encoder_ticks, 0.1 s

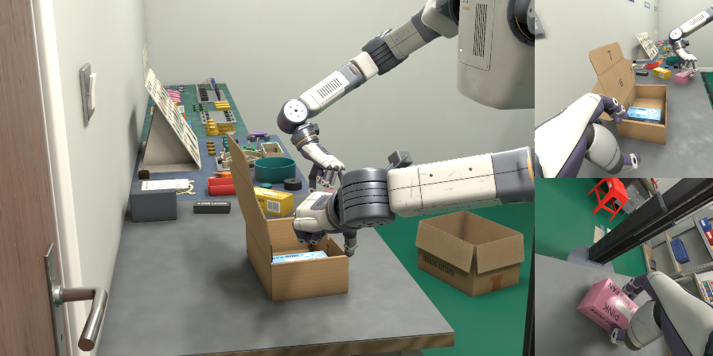R joints 31 63 -62 92 103 -78 -137, 360 -314 38, 13 21 -97, -84 54 0, 47, tips 15 17 124, 23 78 126, 6 78 125, -10 41 57, -21 40 52. L joints 21 64 -41 97 124 -49 -47, 447 236 153, -21 -51 -84, -66 71 -26, 57, tips 14 -11 124, 23 -82 126, 6 -83 125, -10 -40 67, -21 -39 60. Torso joints 809. Base. Camera 644 1303 582, -8 -95 -28, -100 9 -2
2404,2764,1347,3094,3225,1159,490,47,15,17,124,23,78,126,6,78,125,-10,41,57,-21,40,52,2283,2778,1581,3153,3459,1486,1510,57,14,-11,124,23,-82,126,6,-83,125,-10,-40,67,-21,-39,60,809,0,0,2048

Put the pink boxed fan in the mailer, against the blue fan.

2419,2796,1366,3148,3243,1140,531,32,16,31,122,23,71,125,6,71,124,-11,42,57,-21,41,51,2282,2779,1582,3154,3460,1486,1509,57,14,-10,124,23,-83,126,6,-83,125,-10,-40,67,-21,-39,60,809,0,0,2048
